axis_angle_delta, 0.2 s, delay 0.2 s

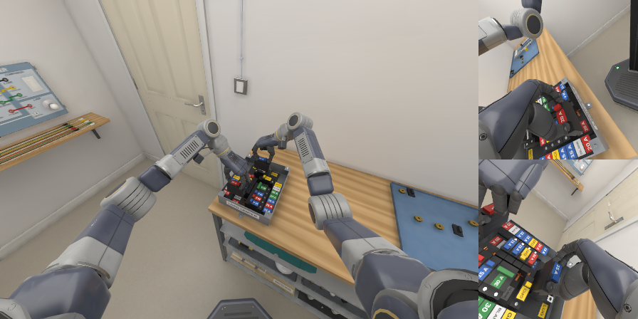R 654 -141 171, 0 0 -100, 50 86 0, 39, tips 15 18 125, 24 72 126, 6 72 125, -10 43 56, -22 42 51. L 521 -14 165, 0 0 -100, 51 86 0, 39, tips 15 -18 125, 24 -71 126, 6 -72 125, -10 -43 56, -22 -41 51. Base. Head -3 43. Camera 119 -6 672, 73 -4 -68, -5 -100 0

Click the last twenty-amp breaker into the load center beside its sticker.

right position: 0.0 0.1 0.0; gripper: 2.4; thumb: 0.1 1.9 -0.4; index: -0.1 -1.0 -0.2; middle: 0.0 -0.9 -0.3; ring: 0.0 0.0 0.0; little: 0.0 -0.1 0.0
left position: 0.2 -0.7 -3.6; rotation: 0.01 0.10 -0.99 0.5; gripper: 2.3; thumb: 0.1 -1.8 -0.3; index: -0.1 1.0 -0.2; middle: 0.0 0.8 -0.2; ring: 0.0 0.1 -0.1; little: 0.0 0.0 0.0
base: 0.0 0.0 0.0
